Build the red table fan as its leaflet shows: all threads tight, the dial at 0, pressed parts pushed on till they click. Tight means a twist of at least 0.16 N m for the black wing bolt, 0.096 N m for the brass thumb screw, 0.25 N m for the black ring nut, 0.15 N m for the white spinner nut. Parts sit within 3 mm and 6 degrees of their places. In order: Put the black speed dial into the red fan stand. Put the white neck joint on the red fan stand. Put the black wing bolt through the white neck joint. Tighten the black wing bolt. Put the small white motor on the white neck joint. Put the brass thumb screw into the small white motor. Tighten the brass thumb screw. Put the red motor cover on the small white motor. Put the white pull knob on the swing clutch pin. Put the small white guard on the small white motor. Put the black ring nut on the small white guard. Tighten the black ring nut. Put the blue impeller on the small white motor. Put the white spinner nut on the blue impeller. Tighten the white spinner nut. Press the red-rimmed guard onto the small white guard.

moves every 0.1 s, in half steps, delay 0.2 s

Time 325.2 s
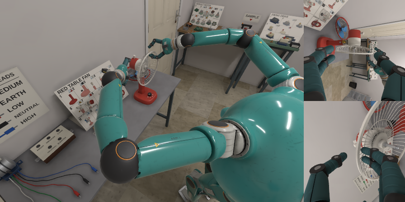C545 R503606460418544536524584452034t500474645i512525647m488525646e626575434 L472607405508540591526411537089t500554645i512447647m488447646e487583279

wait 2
R532492489499500498500 L484538462481498501500t500492500i500508500m500506500
R566484479496500498500t500496500i500504500m500504500 L467578425462498503500i500511500
R588492478493500500500t500487500i500513500m500512500 L464588410457500502500t500494500i500505500m500506500
R595514485488500501500t500480500i500520500m500520500e592492527 L464590410457500502500t500499500i500505500m500506500
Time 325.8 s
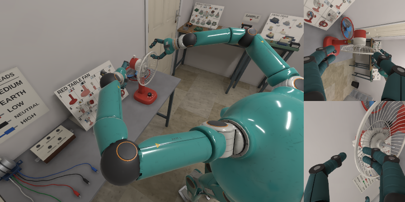C545 R510604457418545535524584451036t500473645i512526647m488526647e633573436 L469616397507552585527417549079t500548645i512453647m488451646e489581276

R603538491484500499500t500477500i500523500m500523500e601506525 L462592411455498503500m500505500
R610550494482500499500i500517500m500517500e605514522 L462590414456498505500t500499500
R606554496480500500500e603520516 L463590413458500504500t500497500
R595550497482500499500e593520508 L463590413457500502500t500496500
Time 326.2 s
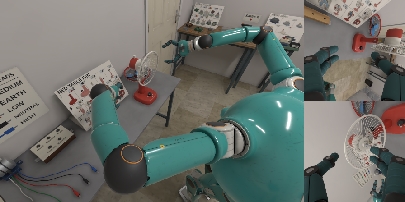C545 R535612454418548530523577441085t500448646i512551647m488551647e655574441 L459639374504579561529441575073t500547646i512457647m488457646e491579274

R572542497486500498500e568520505 L463592413455500503500t500496500i500504500m500505500
R548526497490500500500e547510500 L462590414455498503500t500498500i500501500m500501500
R524516499 L463590416458498504500
R510510500497500500500 L466588420460500502500i500499500
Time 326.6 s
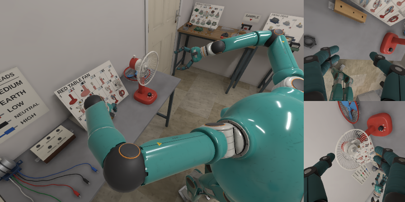C545 R549619453418550526523572434089t500446646i512553647m488552647e671577442 L452657357503593536529465589067t500543646i512459647m488459646e489581276

R503504500 L469578428462500503500i500499500
L472566439468498504500
L480550453475498503500
L488536467482500503500
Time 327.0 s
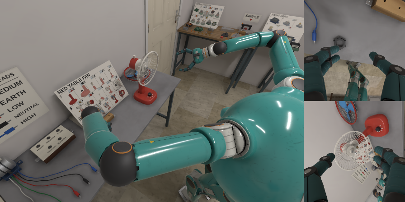C545 R550620453418551525523571434089t500446646i512553647m488552647e672578442 L444674340501600509530491595067t500543646i512459647m488459646e485588279

L491520482488500501500
L496512491
hold
hold
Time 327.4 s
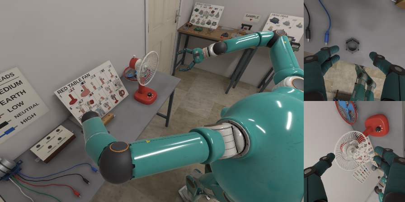C545 R550620454418551525523571433089t500446646i512553647m488552647e672578442 L442680335500600499529501596067t500543646i512458647m488459646e484591281

hold
L506528495500498500500t500498500i500502500m500502500
L513558491502498499500t500492500i500506500m500506500
L511566492502498499500t500497500i500502500m500502500
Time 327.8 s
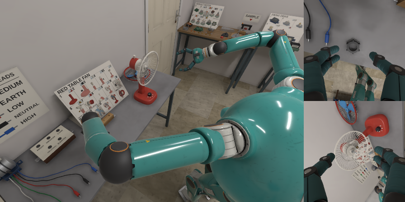C545 R550620453418551525523571434089t500446646i512553647m488552647e672578442 L443682334500600500529501596067t500543646i512459647m488459646e484591281

L506556495t500491499i500507500m500507500
L503542498t500502500i500499500m500499500
L502528499
L500518500e498504507
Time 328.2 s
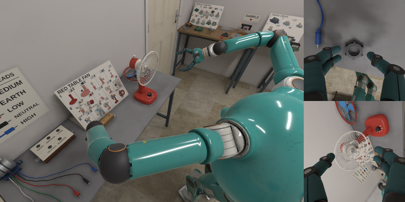C545 R550620453418551525523571433089t500446646i512553647m488552647e672578442 L445695333500600500528500596055t500536645i512464647m488464646e482596283

L500514500e497500510
Le498502504
hold
hold
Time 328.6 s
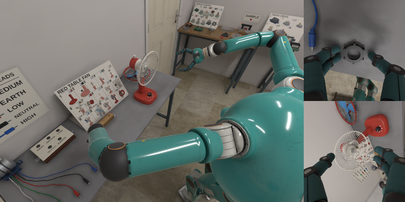C545 R550620454418551525523571434089t500446646i512553647m488552647e672578442 L445698333500600500528500596062t500540646i512461647m488461646e481597284

Lt500496500i500504500m500504500
Lt500488500i500512500m500512500
hold
L500502500t500488500i500512500m500512500
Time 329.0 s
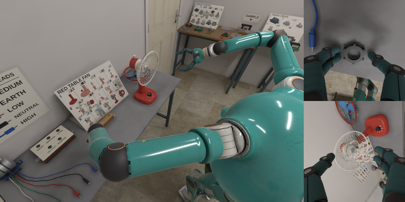C545 R550620454418551525523571433089t500446646i512553647m488552647e672578442 L445698333500600500528500596055t500537646i512465647m488465646e481597284

Lt500495499i500503500m500503500
R500500500 Lt500487496i500508498m500508498
Lt500479493i500514496m500514496
Lt500478492i500515495m500515495
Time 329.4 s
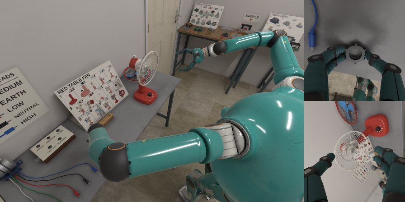C545 R550620453418551525523571433089t500446646i512553647m488552647e672578442 L445698333500600500528500596042t500531646i512471647m488471647e481597284

L500500500t500477492i500517495m500517495
L500490500t500478493
L500476500
L498464501
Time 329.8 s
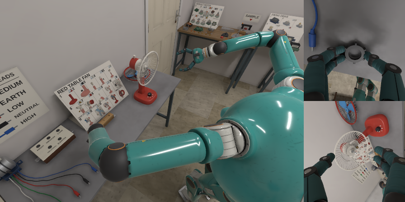C545 R550620453418551525523571433089t500446646i512553647m488552647e672578442 L445697333500600500528500596040t500529645i512472646m488472646e482597284

L500460503
L500458500
L502460499
L500474500
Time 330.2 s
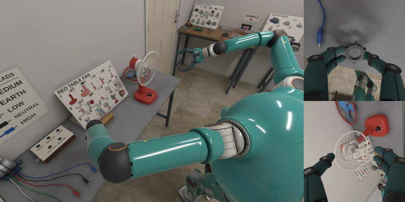C545 R550620453418551525523571434089t500446646i512553647m488552647e672578442 L445689333500600500528500596040t500529645i512472646m488472646e483592281

hold
hold
hold
L518480507506472488500
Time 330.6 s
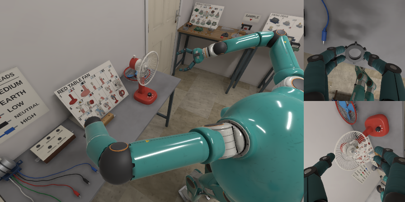C545 R550620454418551525523571433089t500446646i512553647m488552647e672578442 L445685333500600500528500596040t500529645i512472646m488472646e484591281

L535458514511444477500
L537450517511436472500
L539456519510438470500
L537460523509438468500
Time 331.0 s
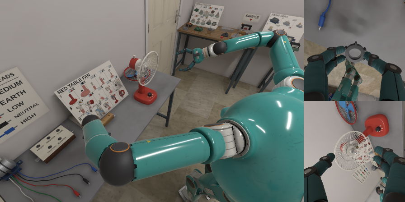C545 R550620453418551525523571434089t500446646i512553647m488552647e672578442 L451678336513599508494492600040t500529645i512472646m488472646e485588279

L535462524508440467500
L532464526506442464500
L532466526503442460500
L530466527502444459500
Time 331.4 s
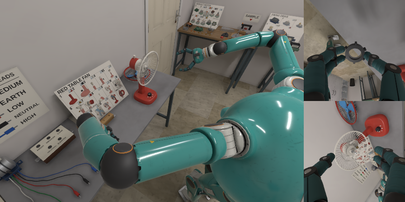C545 R550620453418551525523571434089t500446646i512553647m488552647e672578442 L460668342532591525444497583040t500529645i512472646m488472646e487585277

L531468529502446456500
L531470532500448453500
L528472531496450451500
L528474531496454448500
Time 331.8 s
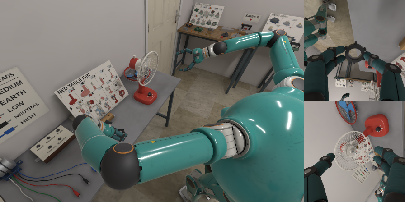C545 R550620453418551525523571434089t500446646i512553647m488552647e672578442 L466662348546579540420518557040t500529645i512472646m488472646e487585277

L529476533495456446500
L528476534494460445500
L528478534495462442500
L528480534495466439500
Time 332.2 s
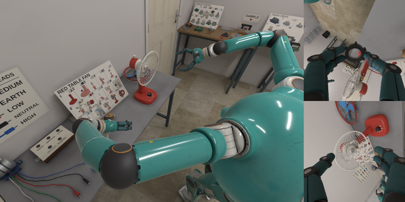C545 R550620453418551525523571434089t500446646i512553647m488552647e672578442 L473655356559560554420554527040t500529645i512472646m488472646e486587278

L528480534495470436500
L525482534497474435500
L522484533500476436500
L523488531501480434500
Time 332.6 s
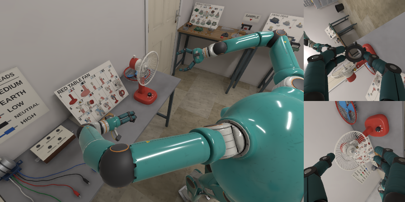C545 R550620453418551525523571434089t500446646i512553647m488552647e672578442 L479650364567532567451587508040t500529645i512472646m488472646e484591280

L523488531505486432500e487534522
L521490532507488432500e487540522
L521488532507490432500e487546522
L521490529506496431500
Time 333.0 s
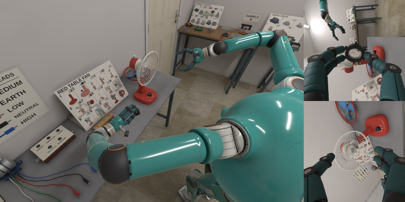C545 R550621453418551525523571433089t500446646i512553647m488552647e672578442 L484646371565496576499600506040t500529645i512472646m488472646e481599284

L521490532509500431500
L521492532509502431500
L521492532506506431500
L521490532506512431500
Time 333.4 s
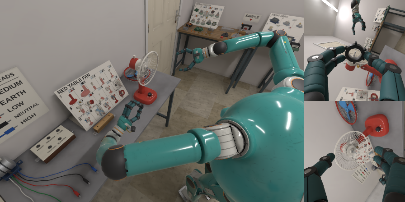C545 R550620453418551525523571434089t500446646i512553647m488552647e672578442 L488643378553460575550586511040t500529645i512472646m488472646e479611289

L521490532507514432500
L522492533509516434500
L519492533511518435500e504554539
L519492533513520433500e506554542
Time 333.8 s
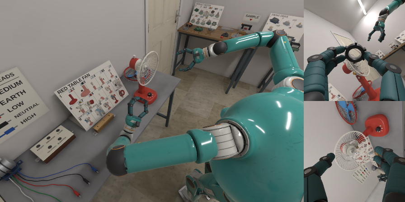C545 R550620453418551525523571433089t500446646i512553647m488552647e672578442 L492641385532434568587549507040t500529645i512472646m488472646e479624296

L519492533514520435500e511554542
L519492533515522437500
L519490533519522439500
L519494533519524439500
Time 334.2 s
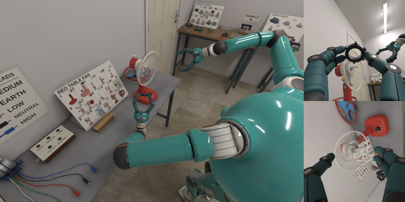C545 R550620453418551525523571434089t500446646i512553647m488552647e672578442 L495638392504418557600501494040t500529645i512472646m488472646e481635305

L519492533519526439500
L519490533522528439500e529558533
L519490533523528441500e536564528
L518492534525528442500e540560528
